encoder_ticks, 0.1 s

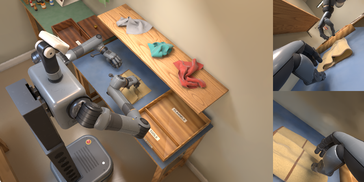R joints 44 38 -80 111 3 -77 96, 513 6 930, 14 5 -99, 99 -2 14, 27, tips 17 25 124, 25 68 125, 6 69 125, -14 68 121. L joints 19 29 3 64 104 -85 -93, 552 239 885, 14 -61 -78, -18 76 -63, 26, tips 17 -26 123, 25 -68 125, 6 -68 124, -14 -68 121. Torso joints 761. Base. Camera -111 -728 2259, 39 42 -82, 78 -62 5
2548,2476,1134,3315,2077,1171,3136,27,17,25,124,25,68,125,6,69,125,-14,68,121,2263,2383,2078,2777,3230,1077,995,26,17,-26,123,25,-68,125,6,-68,124,-14,-68,121,761,0,0,2048

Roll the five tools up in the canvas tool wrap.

2553,2470,1139,3309,2095,1168,3127,33,17,20,124,25,73,125,6,74,125,-14,73,121,2263,2383,2078,2777,3230,1078,996,26,17,-26,123,26,-68,124,6,-68,124,-14,-68,121,761,0,0,2048
